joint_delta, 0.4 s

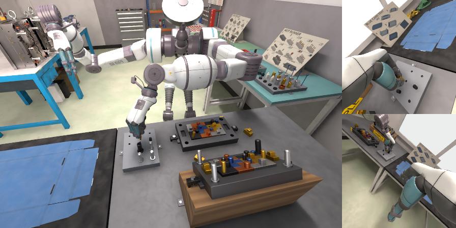R joints 35 72 53 110 97 -107 -10, 480 -597 249, 1 0 -100, 90 44 1, 119, tips 21 -14 152, 30 130 154, 6 130 155. L joints 131 13 -89 89 62 -70 60, 816 -207 85, 4 -2 -100, -93 37 -4, 0, tips 21 -43 153, 25 -70 155, 8 -54 81. Torso joints 279. Base. Camera 1270 -65 573, -77 -1 -64, 0 100 -1

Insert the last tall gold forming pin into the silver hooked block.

R501501500500501500501500t500500500i500500500 L528570513569518452536500t502491498i501509497m500500500 T499 B500500500
